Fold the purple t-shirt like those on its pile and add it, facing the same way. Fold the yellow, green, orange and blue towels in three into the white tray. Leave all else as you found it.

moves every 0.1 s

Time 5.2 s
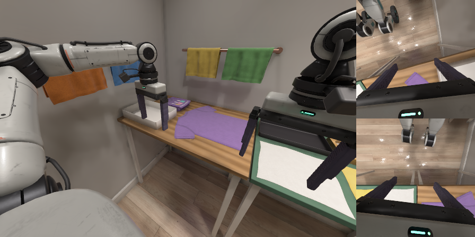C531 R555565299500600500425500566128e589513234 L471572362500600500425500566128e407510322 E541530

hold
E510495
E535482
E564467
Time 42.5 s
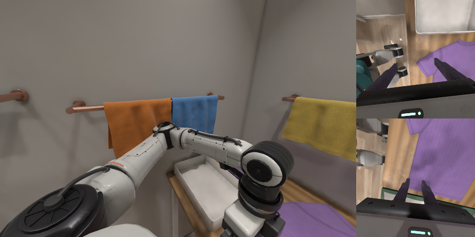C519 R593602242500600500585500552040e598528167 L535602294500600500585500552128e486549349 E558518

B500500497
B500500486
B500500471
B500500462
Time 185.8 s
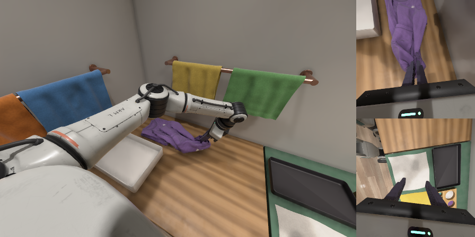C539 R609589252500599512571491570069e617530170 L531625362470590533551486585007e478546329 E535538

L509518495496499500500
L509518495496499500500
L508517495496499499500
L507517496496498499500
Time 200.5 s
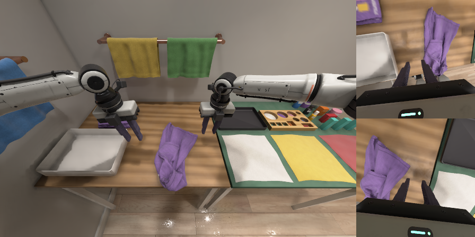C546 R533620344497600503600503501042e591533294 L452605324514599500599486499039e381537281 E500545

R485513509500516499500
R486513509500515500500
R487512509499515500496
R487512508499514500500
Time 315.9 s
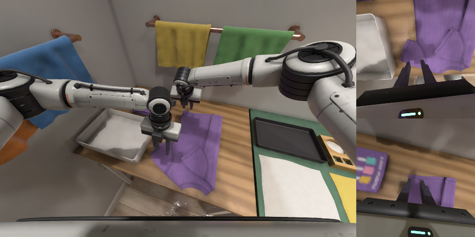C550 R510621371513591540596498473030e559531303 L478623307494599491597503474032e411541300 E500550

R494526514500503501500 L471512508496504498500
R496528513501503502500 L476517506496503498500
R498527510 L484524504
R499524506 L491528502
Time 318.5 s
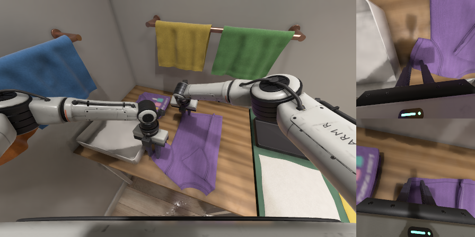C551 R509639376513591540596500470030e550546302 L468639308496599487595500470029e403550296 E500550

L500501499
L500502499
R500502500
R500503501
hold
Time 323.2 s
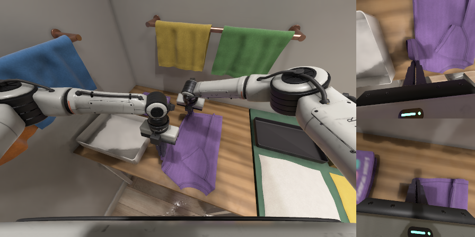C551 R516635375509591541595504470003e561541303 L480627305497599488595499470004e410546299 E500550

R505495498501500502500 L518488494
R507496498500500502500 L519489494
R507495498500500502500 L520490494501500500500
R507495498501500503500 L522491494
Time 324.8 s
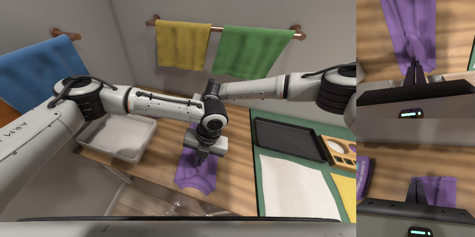C551 R528632371497589545593519470003e582537299 L517624293497600491596500470004e445546303 E500550

R504505498501500502500 L513513496
R503504499501500502500 L511514497
R503505499501500503500 L509515498501500500500
R503506499 L508515498
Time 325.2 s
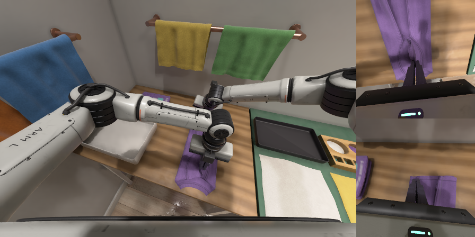C551 R529634370493589546593522470003e585538298 L522631292498600492595500470004e450550301 E500550

R502505499500500502500 L507513498
L504508498
hold
R500500500
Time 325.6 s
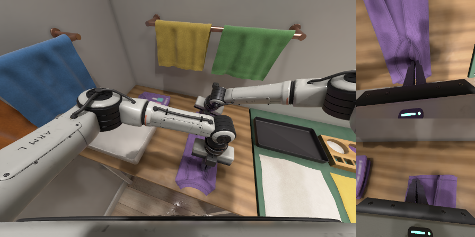C551 R530635370492588546592524470003e586539297 L524634291498600493595500470004e452552301 E500550

hold
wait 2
R500500500501500500521 L500500500500500500530
Re498497501
hold
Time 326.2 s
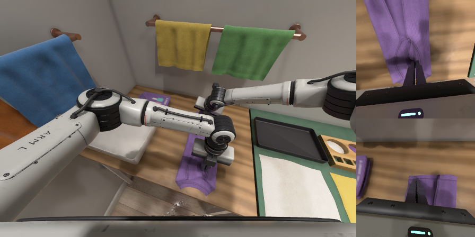C551 R530636370492588547592524470003e586539297 L524635291498600493595500470004e452553301 E500550

hold
R500501500 L500501500
hold
hold
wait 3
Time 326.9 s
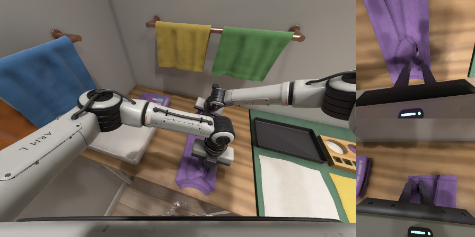C551 R530636370492588547592524470024e586540297 L524636291498600493595500470034e452553300 E500550

R500500500500500499494 L499500501500500499491
R501500501499499497500 L498501502500500498500
R501500501499499495500 L499502502499500497500
R502501500499500494510 L501502501499500496510
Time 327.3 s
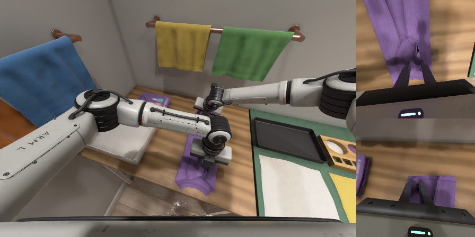C551 R530636370495589546594520471018e584539298 L524636292501600492595497470033e450553301 E500550

R504501499499500493506 L505502500499500496500
R506501498498500493500 L510502499498500495509
R508501497498500494500 L512502498498501495500
R509501497498500494500 L512501497499500495500
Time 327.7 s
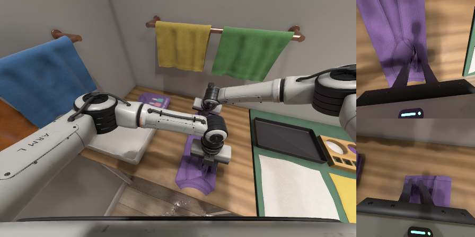C551 R533637370504590544595510471024e581538299 L527637291508599490595489470044e448556301 E500550

R509501497498500494500 L513500495499500494500
R509500497498500495500 L514500495498500494500
R509500497498500495500 L514500496498500495500
R510500497499500495500 L515500495498500495500
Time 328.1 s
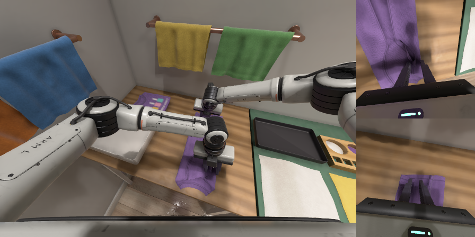C551 R537637368512591541596501471024e579538300 L533637289516598487594481471034e449558300 E500550

R510500497499500496500 L516500494498500495500
R510500497499500497500 L516500494499500496500
R509500497499501497500 L515500494499500496500
R508500497499501496500 L512499495499500496500
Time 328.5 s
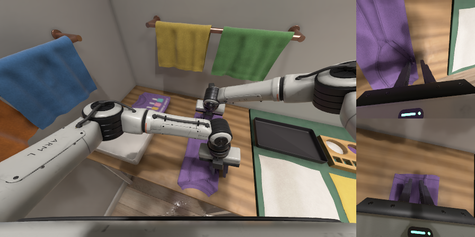C551 R541637367517590539595495470024e580537300 L540637287522596485592474471034e451561299 E500550

R506499498499500497500 L508498496499500496500
R504497498 L505497497499500497500
R504495498 L503494498
R503491498 L502491498500500499500
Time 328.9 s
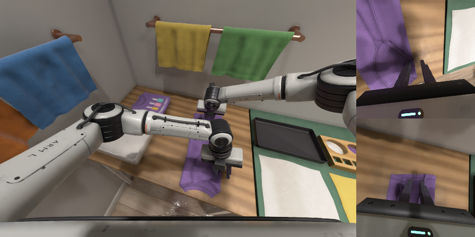C551 R543636366519590539595493470024e581536299 L543635285526595484591470471034e451561298 E500550

R502488498 L501489498500500498500e497492504
R501486498e503489498 L500487499e496492504
R501486497 L499486498e498495502
R501486498 L499487499499500499500e497494502
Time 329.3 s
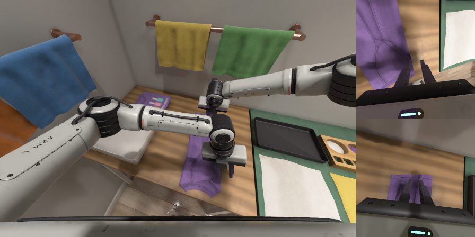C551 R544629365519590539595493470024e583531298 L543629284528595484590468471034e450558300 E500550

R500490499 L500491499e498495502
L500496500e500497501
R500499499 Le501500500
hold
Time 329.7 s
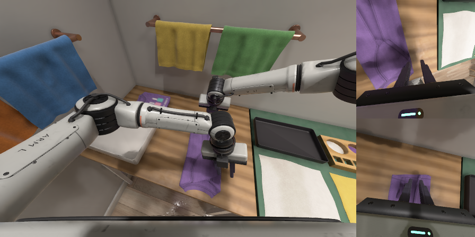C551 R544627364519590539595493470024e583529298 L543626284529594483590467472034e449556300 E500550

R500500500
B500500499
R501500500 L499500501 B500500497
R503500499 L498500501500499500500 B500500494
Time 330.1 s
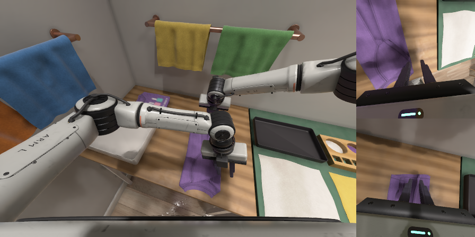C551 R544626364519590539595493470024e584529298 L543626285529594483590467472034e449556300 E500550

R506500498500501500500 L498500501 B500500491
R507500498 L497500502500499500500 B500500488
R507500498500501500500 L496500503500498500500 B500500485
R507500498500502500500 L494500504500497500500 B500500483
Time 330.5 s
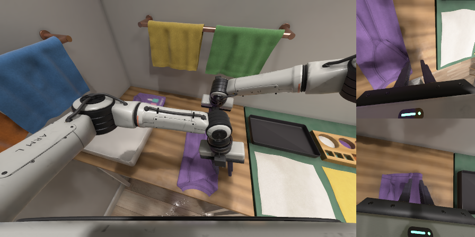C551 R547626363520590538595493468024e585529298 L541626286529594484591467474034e446556300 E500550

R506500498 L493500504500497500500 B500500481
R505500498 L492500505500497500500 B500500479
R504500499500501500500 L491500505500497500500 B500500479
R503500499 L490500506500496500500 B500500479
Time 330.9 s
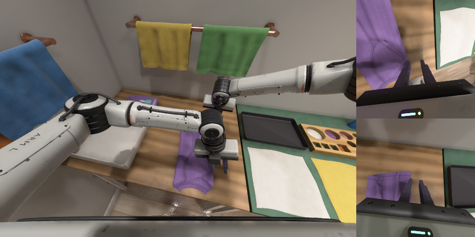C551 R549626363520590538594493467024e586529297 L537626288530594485592467479034e442556301 E500550

L489500506500496500500 B500500478
R501500500 L489500505500496501500 B500500479
L489500505500496501500 B500500480
R498500501 L489500505500496500500 B500500482
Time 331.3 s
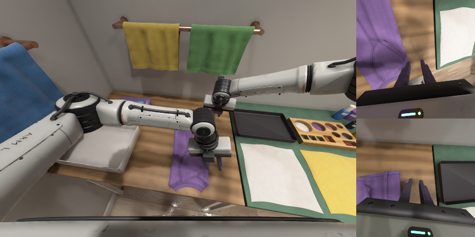C551 R550626363520590538594493467024e587528296 L533626290530594487593468484034e438556302 E500550

R497500501 L490500505500496500500 B500500484
R496500501500499500500 L491500504500497500500 B500500486
R495500501 L491500504500497500500 B500500488
R494500502500499500500 L492500503500497500500 B500500491
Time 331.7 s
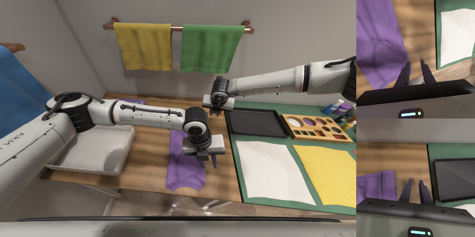C551 R548626363520590538594493468024e586529297 L528626292531594489594467490034e432556301 E500550

R494500502 L494500502500498500500 B500500495
R493500502500498500500 L495500502500498500500
R493500502 L496500501
R494500502500499500500 L497500501
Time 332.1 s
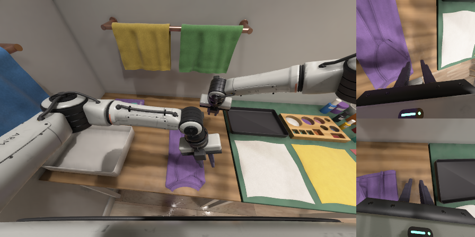C551 R545626364519590539595493470024e584529298 L526626293532594490594467492034e430556301 E500550

hold
hold
hold
R501497495499496500500 L495498499499497501500
R502494489498492500500 L489495499499493502500
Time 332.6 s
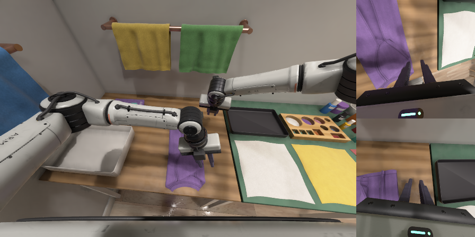C551 R545626363518591538596493472024e585529297 L525626293531594490595468494034e429556301 E500550

R502493487497490500500 L487494499499492502500
R502494486496489500503 L487494498498492502500
R501494485496489500500 L487495498498491502500
R501493485496489501500 L486495498498490502500
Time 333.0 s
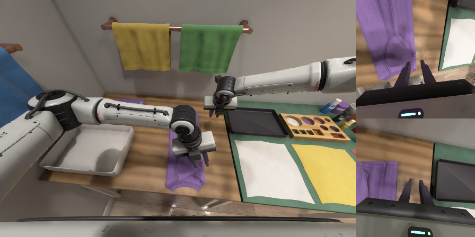C551 R545623357512592536599492489027e592526294 L519623292530595492595471507034e424554301 E500550

R501494483496488501500 L485495498498490503500
R500494482496487500500 L486495498497490503500
R500495481496487500500 L486495498497490503500
R500496480496487500500 L485496498498490503500
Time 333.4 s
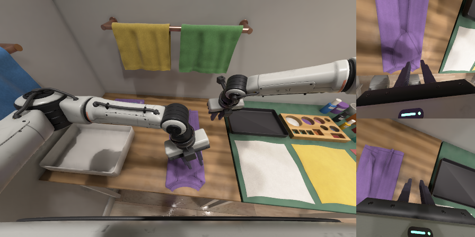C551 R545620349504594533599492509027e599523289 L513621291527596493594475524034e420553301 E500550

R499496479496487500503e511493491 L486497497498489503500
R498497479496486500500 L486498497497489503500
R498499477496486500500 L486499497497488503500
R498500476496486500505 L486500496498487503500
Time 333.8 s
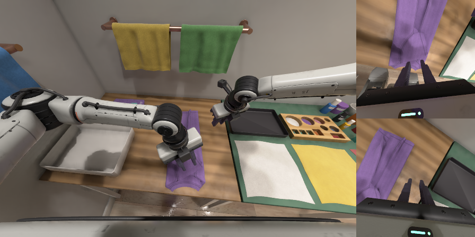C551 R545619339498596528595493530027e604521285 L507620290524597494589480541034e415552300 E500550

R497500475496485500500 L486501495498486502500
R496500473497485499500 L485501495497486502500
R495501472497485499500 L485501496497485502500
R493501472497485499500e505498495 L486502495497485502500
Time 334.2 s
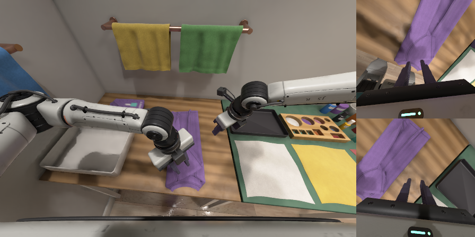C551 R543619328493597522585494552032e608521281 L500620288522597496578485561034e410552298 E500550

R492501471497485499500e505495495 L486502494497485502500
R492501470498484500503 L486502495498485502500
R492502470497484500500e507508495 L488502495498485502500
R491502471497485499504e505510498 L490503495497485502500
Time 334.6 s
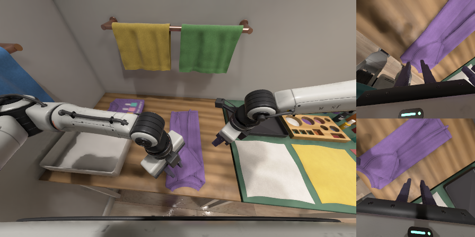C551 R539619314489598517570496571032e611522279 L494621286521598498562489578034e405553296 E500550

R490502472497485499500 L491503495497485501500
R490501473498485499500 L492503496498486501500
R490501474498486500500 L493503497498487502500
R489503474498486500500 L495503496497488502500e498501499
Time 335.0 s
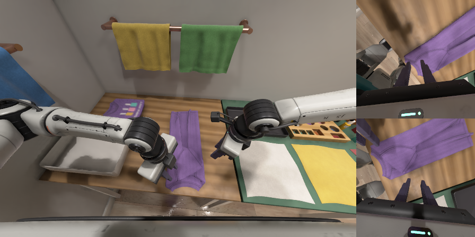C551 R535620302487599511552497585036e611523279 L490623284519598498543493590034e403555294 E500550

R486504474499486500500 L496503497498488501500e498500499
R484504475499486501500 L496503498498489501500
R484505476499486501500 L497504498498490501500
R484506478499487501500 L498505498498490501500
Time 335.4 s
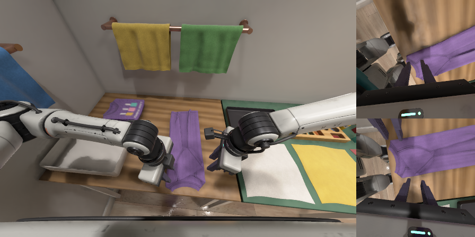C551 R528622291485599507532499595036e607524283 L489624283518598498527497596034e402556294 E500550

R485507480499488501500e484502512 L498506497498490501500
R486508483500488500500 L498506498498491500500
R488509487500489500500 L498507498499492500500
R491512490499490501500 L499509498499492501500
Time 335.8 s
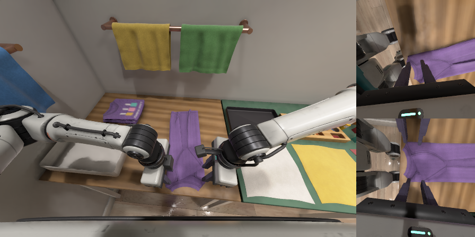C551 R522625283483599503514499599036e600526289 L488627282518598498513499599034e402559292 E500550

R494518493500492501500 L500514498499493501500
R496522495501494500500 L500518498499495500500
R497514497 L500512499
R499504499 L500504500500499500500
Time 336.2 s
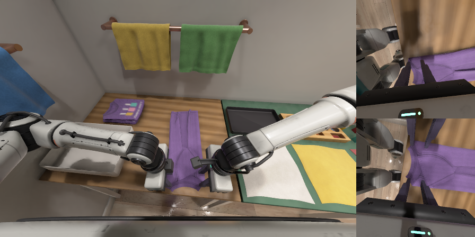C551 R520633281483599502505499600036e597532292 L488633281517599498505501600034e402562291 E500550

hold
hold
R500503501 L500502500
R499506502 L501505499
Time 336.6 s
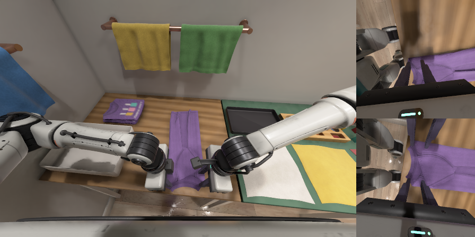C551 R520634281483598502505499600036e597532292 L488634281517599498505501600034e402563291 E500550

R499508502 L501508499
R500508502 L501508499
R500508502 L501507499
R499507501 L501507499
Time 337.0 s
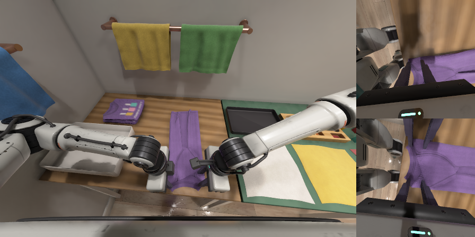C551 R519637282483598502505499600036e596535292 L488637281517599498505501600034e402565291 E500550

hold
hold
hold
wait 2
R500501501 L500501500
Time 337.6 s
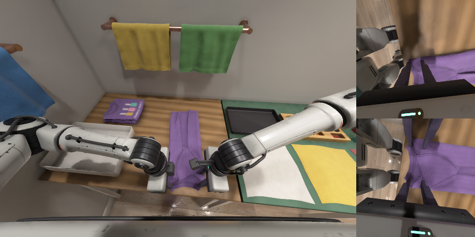C551 R519638282483598502505499600036e596535292 L488638281517599498505501600034e403565290 E500550

R500502501 L501502500
R500502500
L500501500
R500501500 L500502500
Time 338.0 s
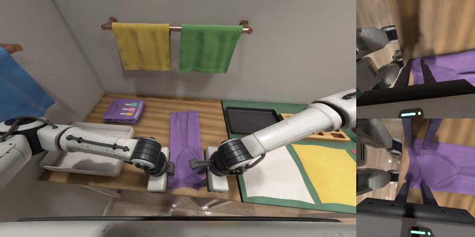C551 R519639282483598502505499600036e596536293 L489638281517599498505501600034e403565290 E500550

R500502500
hold
R499502500
L500502500
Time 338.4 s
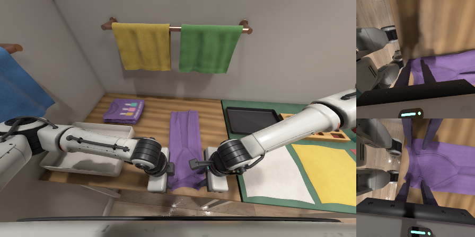C551 R519639282483598502505499600036e595536293 L489639281517599499505501600034e403566290 E500550

hold
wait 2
R500502500499500500495 L500502500499500500495
hold
R500502501500500500490 L501502501500500500490
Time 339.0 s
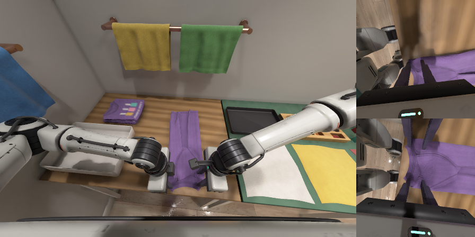C550 R519639282483599502505499600036e595536293 L489639281517599498505501600034e403566290 E500550

R500502502500500500490 L501502502500500500490
R500503501499500501497 L500502502
R500502501 L500502501499500500497
R500503501499500500495 L500502502500500500492
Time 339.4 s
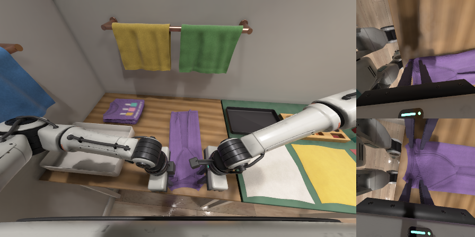C550 R519639283482598502505499600024e596536293 L489639281517599498505501600022e403566291 E500550

L500502502
R500502501499499500496 L500503502500500500497
R500503502
R500503502500500500495 L499502502499500500495
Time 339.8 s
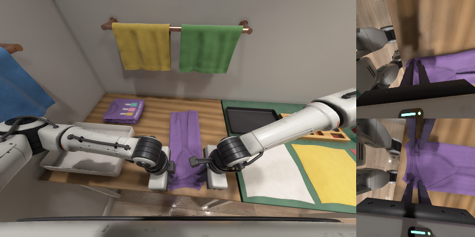C550 R519639284483598502504499600015e596536293 L489639282517599499505500600014e403565291 E500550

L499502503
R500503501499500500497 L500503503500500500497
R500503502 L500503503
R501503502500500500497 L499503502500500500497
